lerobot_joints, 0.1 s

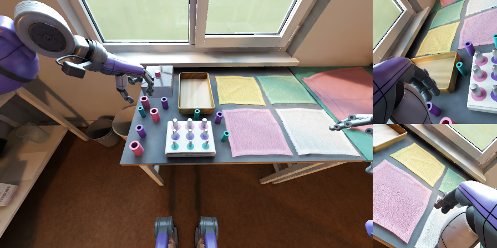R joints 52 142 -60 136 -36 3 149, 315 -425 202, 0 0 -100, 100 0 0, 96, tips 15 -12 123, 23 106 124, 6 106 125, -10 40 66. L joints 116 63 -79 117 89 -60 3, 492 151 215, 0 0 -100, -62 78 0, 49, tips 15 -15 124, 23 -79 125, 6 -79 125, -10 -40 66. Torso joints 345. Base. Head 0 55. Camera 182 0 493, 57 0 -82, 0 -100 0
{"right_j1.pos": 51.7, "right_j2.pos": 141.9, "right_j3.pos": -59.9, "right_j4.pos": 136.1, "right_j5.pos": -35.9, "right_j6.pos": 3.3, "right_j7.pos": 149.1, "right_grip.pos": 100, "right_thumb_x.pos": 15.0, "right_thumb_y.pos": -12.3, "right_thumb_z.pos": 123.0, "right_index_x.pos": 23.3, "right_index_y.pos": 105.5, "right_index_z.pos": 124.3, "right_middle_x.pos": 5.9, "right_middle_y.pos": 106.3, "right_middle_z.pos": 125.3, "right_ring_x.pos": -9.7, "right_ring_y.pos": 40.3, "right_ring_z.pos": 66.4, "left_j1.pos": 116.2, "left_j2.pos": 62.9, "left_j3.pos": -78.7, "left_j4.pos": 117.3, "left_j5.pos": 88.5, "left_j6.pos": -59.6, "left_j7.pos": 3.2, "left_grip.pos": 51, "left_thumb_x.pos": 15.2, "left_thumb_y.pos": -14.8, "left_thumb_z.pos": 124.0, "left_index_x.pos": 23.3, "left_index_y.pos": -79.0, "left_index_z.pos": 125.4, "left_middle_x.pos": 5.8, "left_middle_y.pos": -79.3, "left_middle_z.pos": 124.8, "left_ring_x.pos": -9.8, "left_ring_y.pos": -40.1, "left_ring_z.pos": 66.5, "t1.pos": 344.8, "forward.pos": 0.0, "left.pos": 0.0, "turn_left.pos": 0.0, "pan.pos": -0.1, "tilt.pos": 55.0}

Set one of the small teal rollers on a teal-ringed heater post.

{"right_j1.pos": 51.6, "right_j2.pos": 142.0, "right_j3.pos": -59.9, "right_j4.pos": 136.1, "right_j5.pos": -35.9, "right_j6.pos": 3.3, "right_j7.pos": 149.1, "right_grip.pos": 100, "right_thumb_x.pos": 14.9, "right_thumb_y.pos": -12.0, "right_thumb_z.pos": 123.1, "right_index_x.pos": 23.3, "right_index_y.pos": 105.6, "right_index_z.pos": 124.3, "right_middle_x.pos": 5.9, "right_middle_y.pos": 106.3, "right_middle_z.pos": 125.3, "right_ring_x.pos": -9.8, "right_ring_y.pos": 40.3, "right_ring_z.pos": 66.3, "left_j1.pos": 114.2, "left_j2.pos": 64.9, "left_j3.pos": -77.3, "left_j4.pos": 112.4, "left_j5.pos": 97.7, "left_j6.pos": -60.3, "left_j7.pos": -14.3, "left_grip.pos": 52, "left_thumb_x.pos": 15.4, "left_thumb_y.pos": -14.4, "left_thumb_z.pos": 124.0, "left_index_x.pos": 23.3, "left_index_y.pos": -79.2, "left_index_z.pos": 125.4, "left_middle_x.pos": 5.8, "left_middle_y.pos": -79.5, "left_middle_z.pos": 124.8, "left_ring_x.pos": -9.5, "left_ring_y.pos": -40.2, "left_ring_z.pos": 66.0, "t1.pos": 344.8, "forward.pos": -0.1, "left.pos": 0.2, "turn_left.pos": 0.0, "pan.pos": -0.3, "tilt.pos": 55.0}
